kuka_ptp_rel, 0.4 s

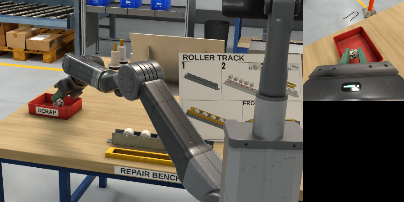R joints -39 66 23 15 44 160, 771 551 915, 46 60 -66, 80 -60 0, 26. Torso joints 318. Base. Camera -957 193 1520, 94 1 -33, 2 -100 3

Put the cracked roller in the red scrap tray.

PTP_REL {A1 0.16, A2 0.86, A3 0.94, A4 1.20, A5 -1.47, A6 -1.66}
GRIP(45.8)
